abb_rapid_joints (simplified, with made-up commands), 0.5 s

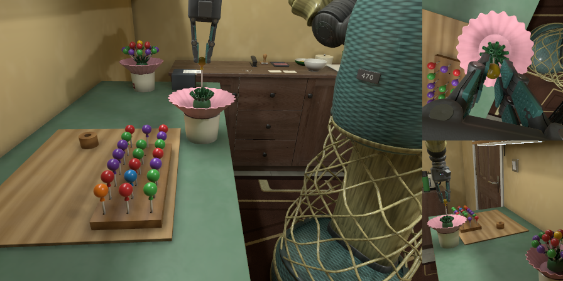R joints 151 52 38 128 -65 -73 -7, 556 -263 251, 4 -3 -100, -89 46 -5, 19. Torso joints 614. Camera 917 392 380, -46 -76 -46, -86 51 2
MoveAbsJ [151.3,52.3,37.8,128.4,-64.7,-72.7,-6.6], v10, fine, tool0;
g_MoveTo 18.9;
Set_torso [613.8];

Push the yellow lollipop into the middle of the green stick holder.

MoveAbsJ [150.5,52.1,37.1,128.8,-65.8,-71.5,-6.1], v30, fine, tool0;
g_MoveTo 13.2;
